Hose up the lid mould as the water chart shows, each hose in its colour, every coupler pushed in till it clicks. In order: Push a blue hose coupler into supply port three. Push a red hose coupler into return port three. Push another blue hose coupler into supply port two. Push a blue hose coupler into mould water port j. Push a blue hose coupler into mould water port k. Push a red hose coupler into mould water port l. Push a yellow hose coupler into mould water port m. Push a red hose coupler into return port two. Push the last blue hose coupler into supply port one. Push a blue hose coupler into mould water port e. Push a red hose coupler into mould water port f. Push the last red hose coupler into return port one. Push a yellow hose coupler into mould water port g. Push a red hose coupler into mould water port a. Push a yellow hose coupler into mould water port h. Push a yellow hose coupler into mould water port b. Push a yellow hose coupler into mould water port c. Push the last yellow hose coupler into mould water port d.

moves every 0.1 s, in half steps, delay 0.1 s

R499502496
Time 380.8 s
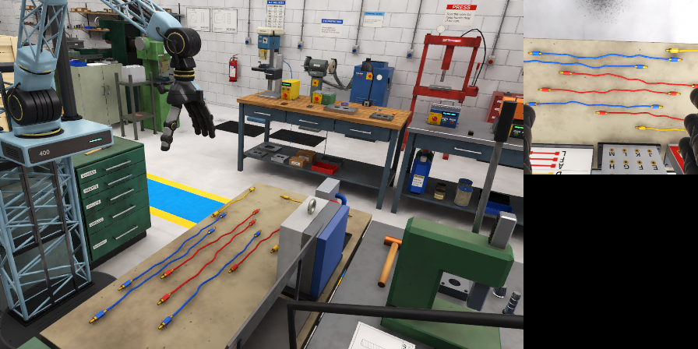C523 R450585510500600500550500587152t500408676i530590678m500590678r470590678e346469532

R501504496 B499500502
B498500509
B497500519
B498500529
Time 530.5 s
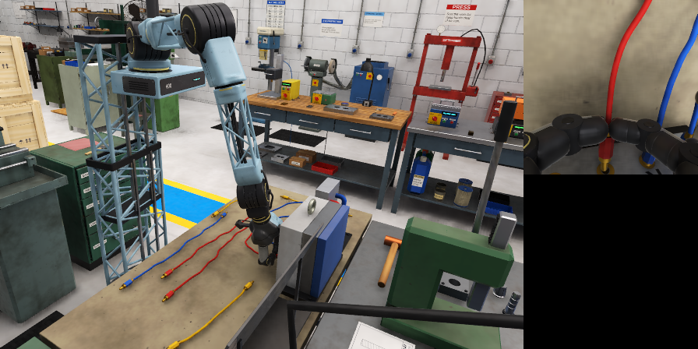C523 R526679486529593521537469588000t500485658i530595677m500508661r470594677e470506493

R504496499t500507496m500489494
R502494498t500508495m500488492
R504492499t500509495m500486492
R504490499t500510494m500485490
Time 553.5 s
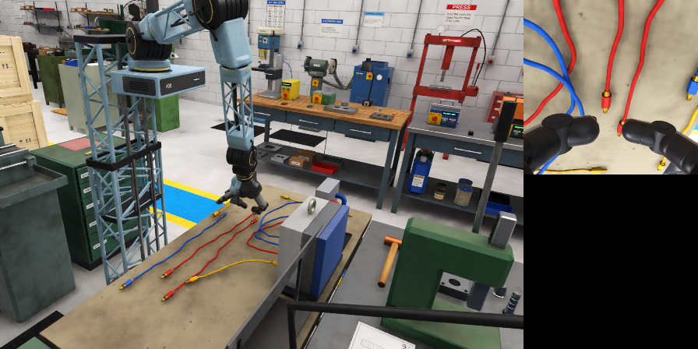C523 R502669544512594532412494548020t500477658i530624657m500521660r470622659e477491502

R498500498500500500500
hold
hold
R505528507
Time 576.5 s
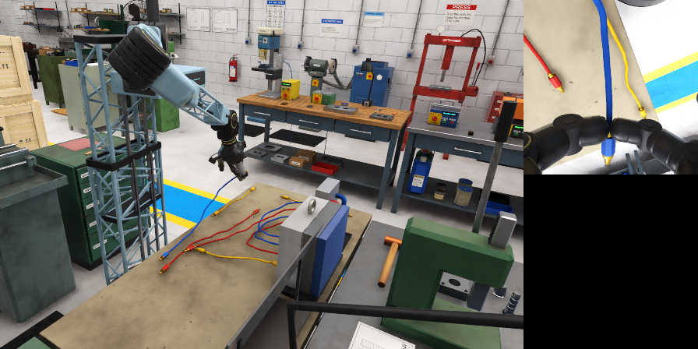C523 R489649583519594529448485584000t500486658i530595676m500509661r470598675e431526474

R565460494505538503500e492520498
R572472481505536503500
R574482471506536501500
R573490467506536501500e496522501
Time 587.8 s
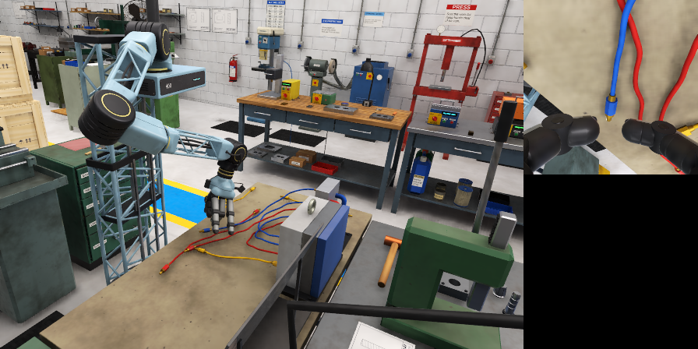C523 R463677534472594480545495411020t500477657i530625657m500521660r470624657e402566478

R495538497500502500500e512500501
R496522507500506500500e525490497
R495506513500508500500e519488496
R492498517500510500500e506498499
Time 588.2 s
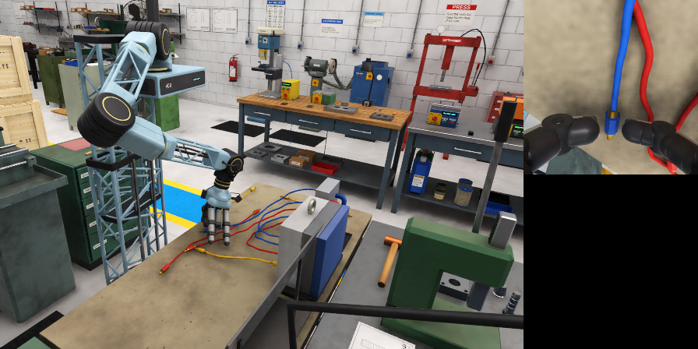C523 R461685533471594481543495410020t500477657i530625657m500521660r470625657e403567479

R494498517500510500500
R505500513
R516502510
R515506505e520500500
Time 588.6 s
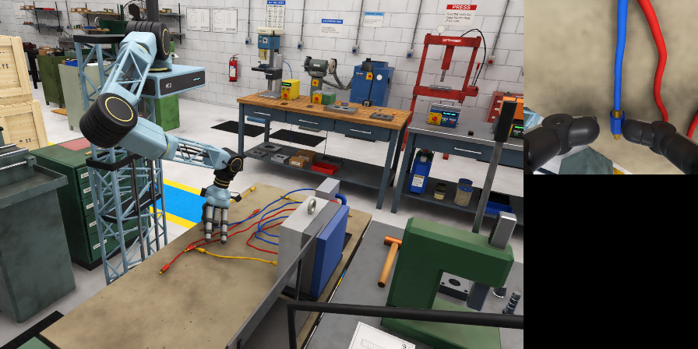C523 R460685536470594483537495407020t500477657i530625657m500521660r470625657e405567479

R507508504e523490497
R503508503e526484495
R504508501e526482495
Re515490497
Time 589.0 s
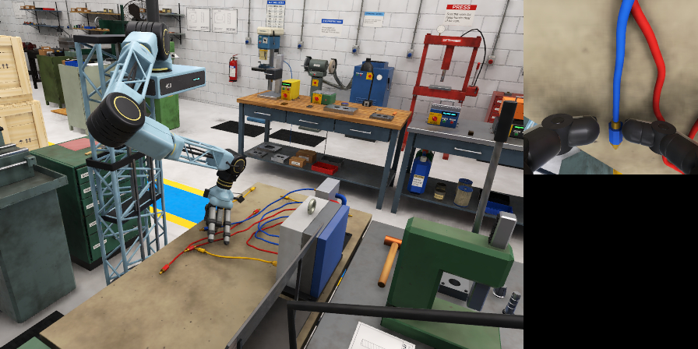C523 R463687537470594483537495407020t500477657i530625657m500521660r470625657e410566479

hold
Rt500500501
hold
R500502500500498500500
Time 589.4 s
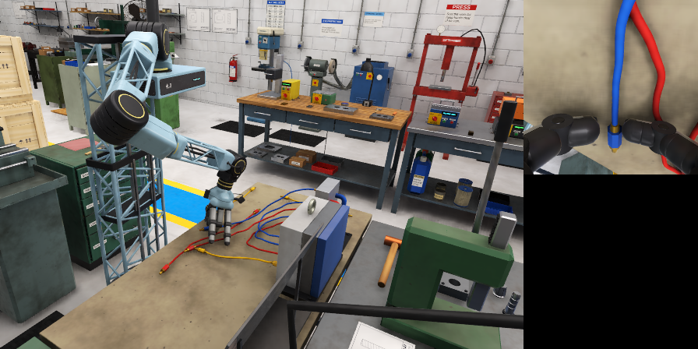C523 R463687537470594483537495407020t500477657i530625657m500521660r470625657e412565478

R503502503500490500500
R505502503500482500500
R503502503500484500500t500499501
hold
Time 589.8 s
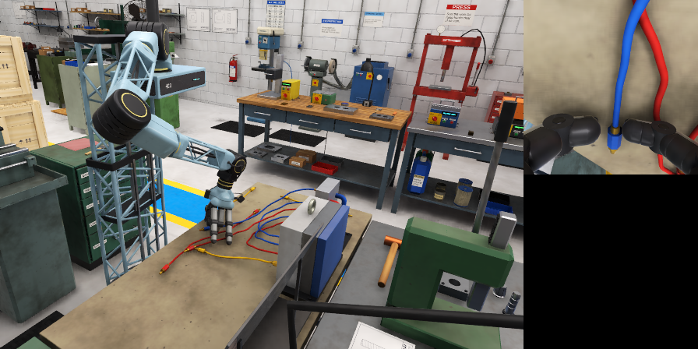C523 R464687537471594481544495410019t500478657i530625657m500521660r470625657e414564478

hold
R500502500t500500501m500499500
Rt500504501m500495500
hold
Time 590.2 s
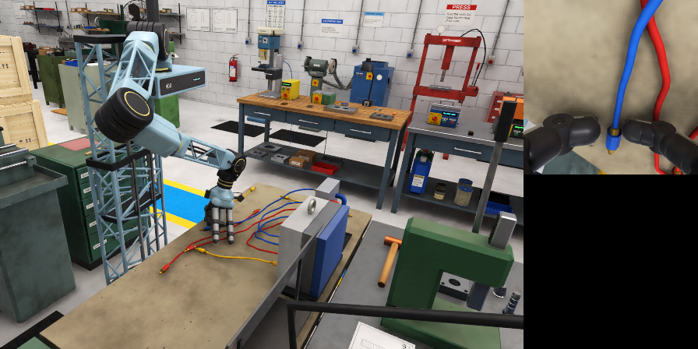C523 R464687537472594480546495412019t500478657i530625657m500520660r470625657e415563478

Rm500495500
Rt500503500m500495500
Rt500503500m500495500
Rm500495500
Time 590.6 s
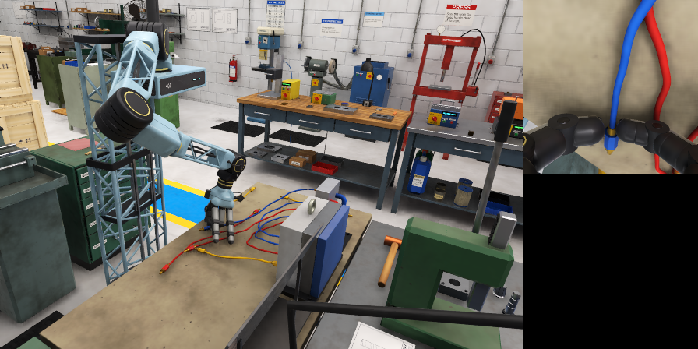C523 R464687538472594480546495412009t500482657i530625657m500514660r470625657e415563478

Rt500503500m500495500
Rt500500499m500498499
Rt500504498i500497503m500492496r500497503
Rt500508496i500493506m500487492r500493506
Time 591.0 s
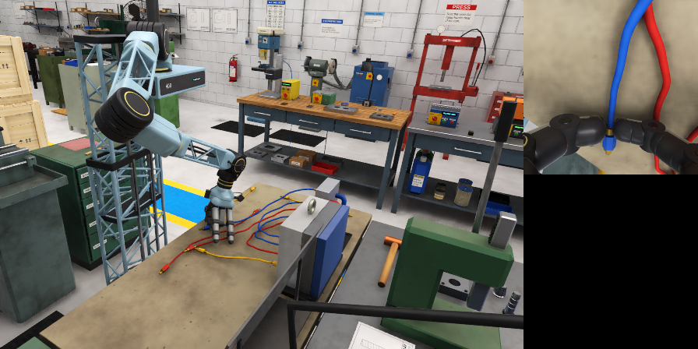C523 R464687538472594480546495412005t500483657i530625657m500512660r470624657e415563478

Rt500509496i500491508m500486492r500491508
Rr500492507
Ri500491507r500492506
Ri500489508m500486492r500492505
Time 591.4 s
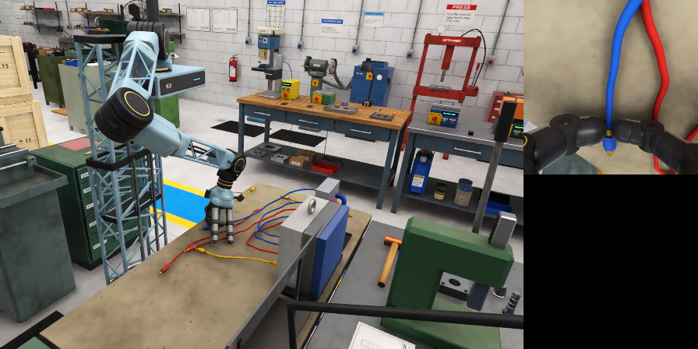C523 R464687537473594480546494412004t500483658i530621661m500511659r470615665e415563478

Ri500488509r500494504
Rt500510495r500493504
R498502502r500492505
R497482503503500503500
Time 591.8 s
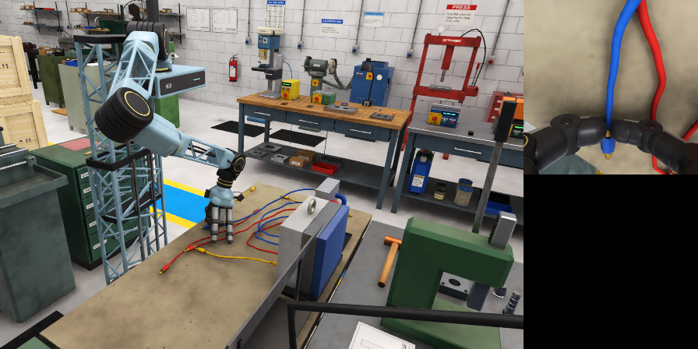C523 R464687537474594478546493412001t500485658i530616664m500509659r470607670e415563478

R497458503503496503500m500487493r500494503e496474491
R498436500502484502500e503454486
R498424498498472500500t500506497i500501499m500490495e514436483
R502422500498466498500m500492496r500497501e518428484
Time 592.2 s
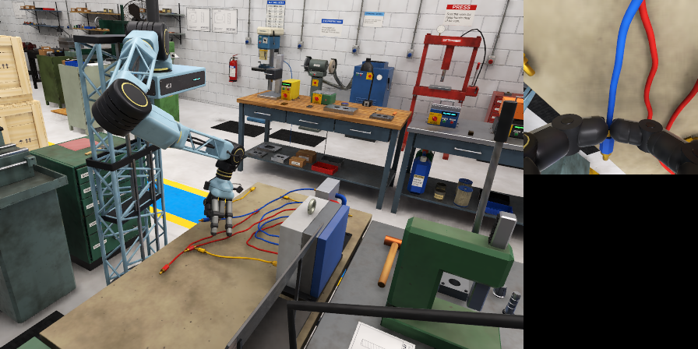C523 R464676537475594477553493416001t500485658i530605672m500509660r470599674e415557476

R502426500498464498500m500490495r500496502e517430487
R502430498498464498500t500507496m500489494e517428489
R504436499499464496500t500508496m500487493r500497501e512428490
R511440498499464496500t500509495m500486492e513432495
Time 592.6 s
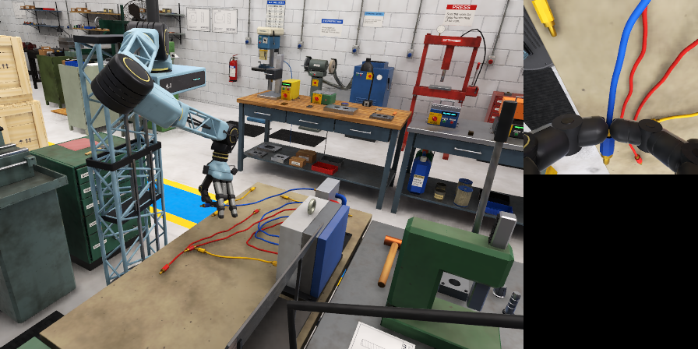C523 R465660537485594470574490433000t500485658i530602674m500509660r470596676e419541473

R513442495497464495500e511434496
R520448492499464496500t500509495e509432498
R525452491499464496500e505434497
R531458489499464496500
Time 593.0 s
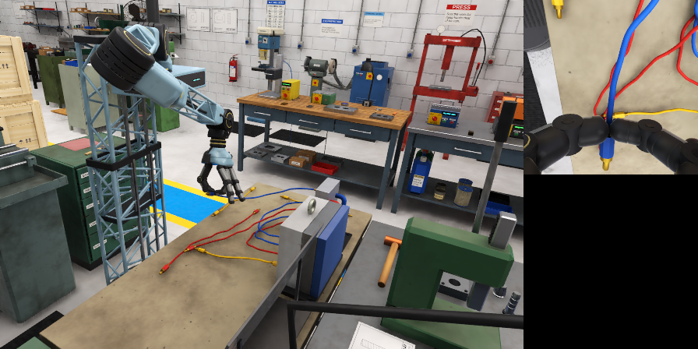C523 R469648536498594467589487456000t500486658i530602674m500509660r470594676e421526472

R538466486501464494500
R542474485501464494500
R545478483501464494500
R547482482501464494500
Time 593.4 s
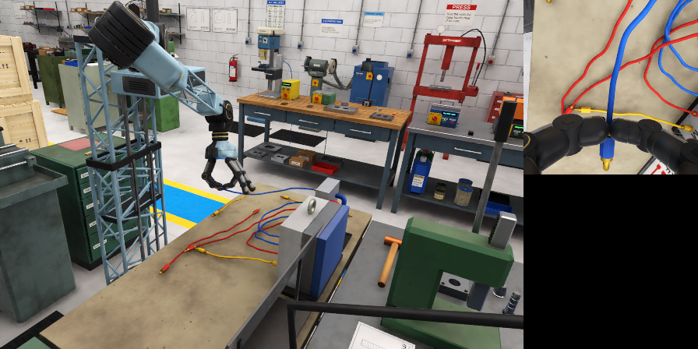C523 R478641532510594468597484482000t500486658i530602674m500509660r470594676e422512472

R547486482501464494500
R547492482501464494500e493462505
R547496482503464495500e489466504
R549498480503464495500
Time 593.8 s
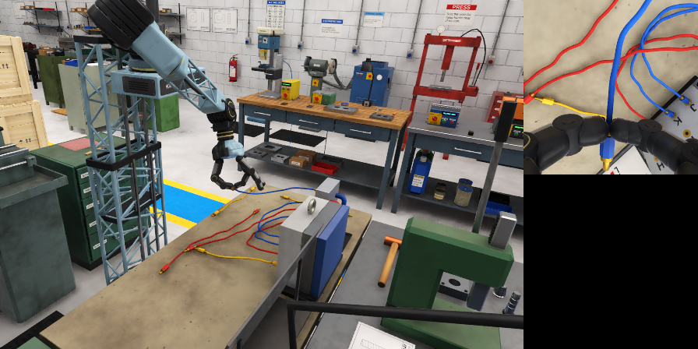C523 R488639528521594473598481509000t500486658i530602674m500509660r470594676e422502474

R549498480503464495500
R549500482503464495500
R549502482503464495500
R549504480505464495500
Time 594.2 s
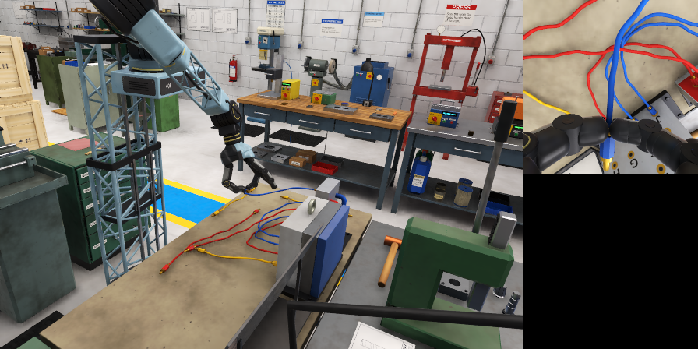C523 R500639525530594482591478535000t500486658i530602674m500509660r470594676e423494475

R552506479505464495500
R552510477505464497500
R554514479505464497500
R554522477505464497500
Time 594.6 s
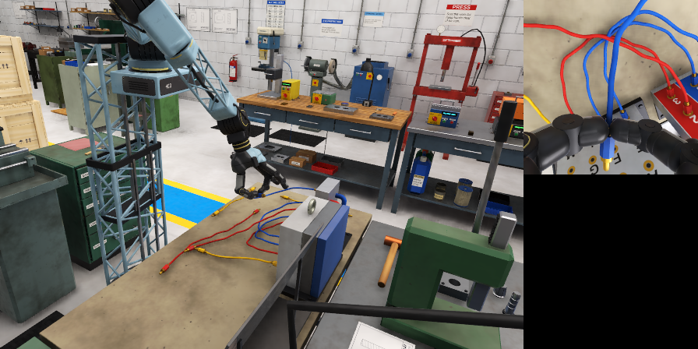C523 R511641520535593494577474558000t500486658i530602674m500509660r470594676e428487478

R552528477505464497500
R548540478507464497500
R546550477506464499500
R542558479504468499500
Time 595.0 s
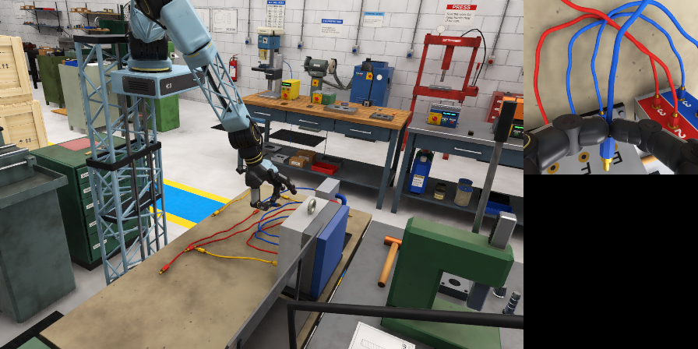C523 R523649515537593508558470576000t500486658i530602674m500509660r470594676e442484483

R537560480502476498500
R526554483500486500500
R519542488
R510524494500500500500
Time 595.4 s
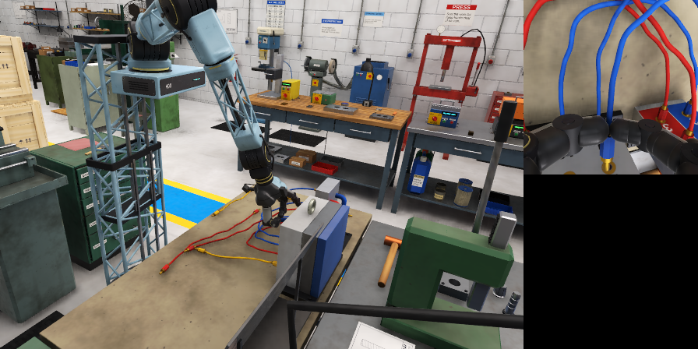C523 R530661511535592516545469584000t500486658i530602674m500509660r470594676e458491489

R502506498t500508496m500488493
Rt500507496m500489494
Rt500504498i500505497m500493496r500499501
R502502500500498502500r500499500
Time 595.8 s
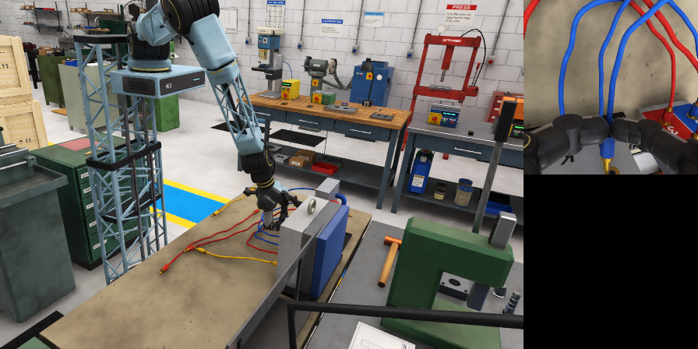C523 R531662511535592516545469584000t500486658i530602674m500509660r470594676e460493489

R504512499501488504500
R507518497503478507500i500503498e573494549
R506514499503482507500t500505498m500492496r500501500
Rt500506497m500491495
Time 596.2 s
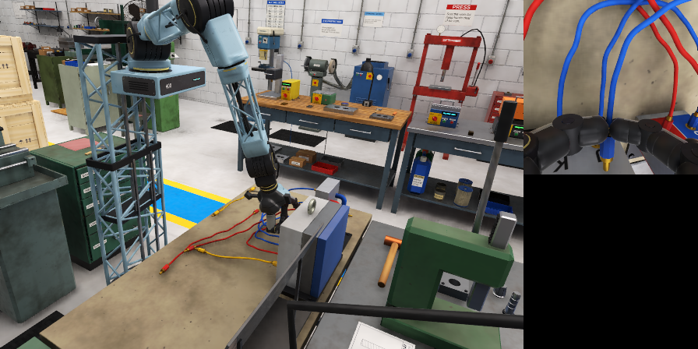C523 R532665511530593521537469588000t500486658i530607671m500509660r470593676e468493494

Rt500505497m500492495
Rm500493496
R500500500
hold
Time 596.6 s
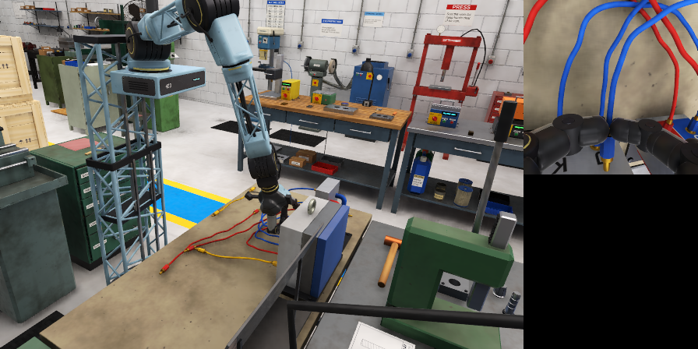C523 R532665511529593521536469588000t500486658i530606672m500509660r470594677e472492497

R505496497
R512494494
R515494495
R515494497
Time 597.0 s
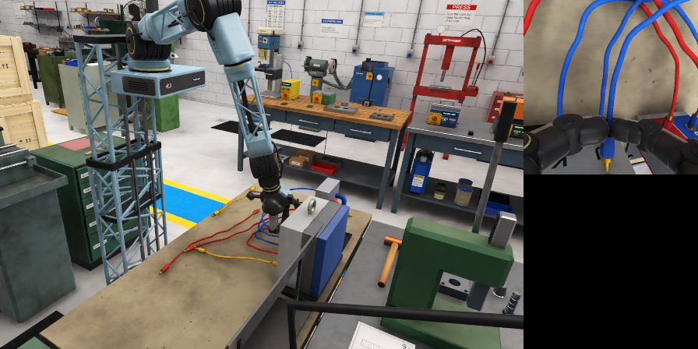C523 R534664510529593521536469588000t500486658i530606672m500509660r470594677e473492498

R515494497
R513494495
R513498495500502500500
R511502496
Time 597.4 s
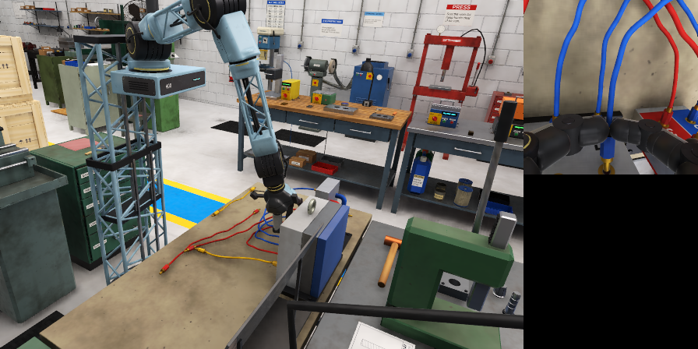C523 R537663509529593521536469588000t500486658i530606672m500509660r470594677e476491501

R506504499
R506504499
R507504497
R507502497
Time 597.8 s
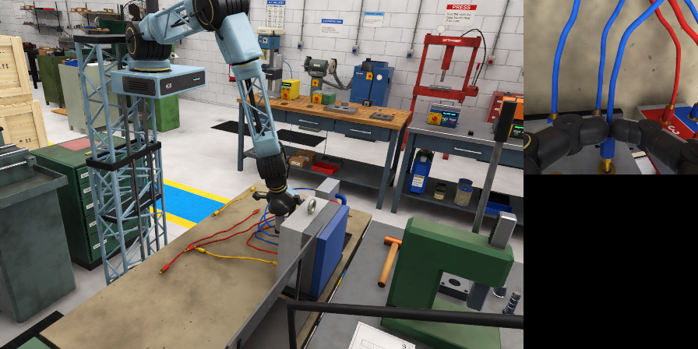C523 R539664509529593521537469588000t500486658i530606672m500509660r470594677e477491502

R505498497
R502494498
R504492499t500506497m500491495
R505492497m500490494
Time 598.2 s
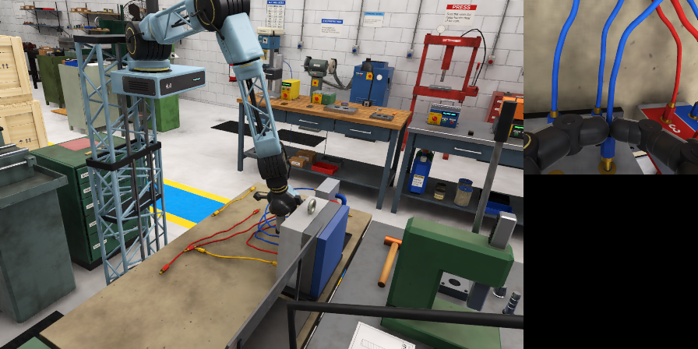C523 R539664508529593521537469588000t500486658i530606672m500509661r470594677e478492502

R505490497t500507496m500488493
R505490497t500508495m500487492
R505490497t500509494m500485491
R507490497t500510494
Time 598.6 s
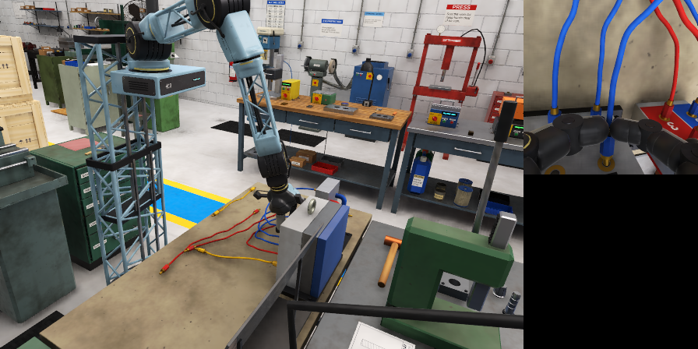C523 R539663508529593521537469588000t500486658i530606672m500509661r470594677e478490503

hold
hold
hold
R507490495
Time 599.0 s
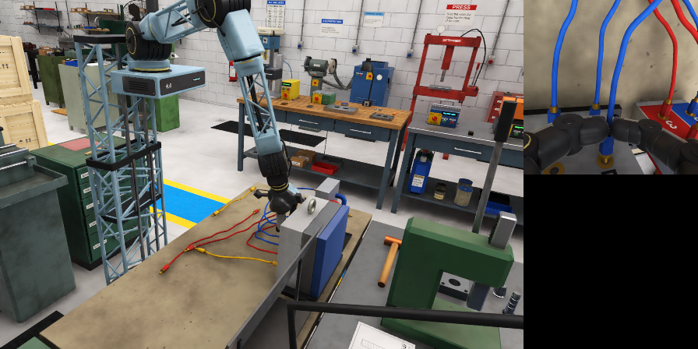C523 R539662508529593521537469587000t500486659i530606672m500509661r470594677e479490503

R512486494
R514488493
R514494493
R515494489
